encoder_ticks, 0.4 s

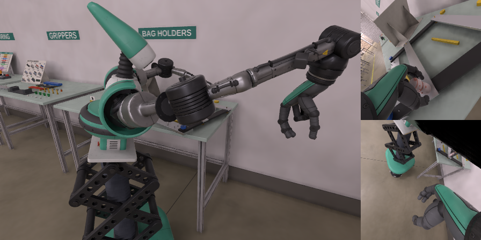R joints 141 61 -114 53 115 -115 -104, 472 -525 305, 7 -34 -94, -16 92 -35, 44, tips 15 17 124, 24 76 125, 6 77 126, -10 40 66, -22 39 60. L joints 114 33 -117 86 93 -107 163, 519 248 62, 0 0 -100, 43 -90 0, 44, tips 15 -17 124, 24 -76 125, 6 -76 125, -10 -40 66, -22 -39 60. Torso joints 195. Base. Camera 47 -897 545, 25 89 -38, 96 -28 -2
3653,2745,748,2648,3356,736,860,44,15,17,124,24,76,125,6,77,126,-10,40,66,-22,39,60,3346,2426,715,3024,3103,828,3907,44,15,-17,124,24,-76,125,6,-76,125,-10,-40,66,-22,-39,60,195,0,0,2048

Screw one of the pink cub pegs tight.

3653,2745,748,2648,3356,735,861,44,15,17,124,24,76,125,6,77,126,-10,40,66,-22,39,60,3346,2426,715,3026,3102,828,3906,27,15,-28,124,24,-66,125,6,-65,125,-10,-40,66,-21,-39,60,195,0,0,2048
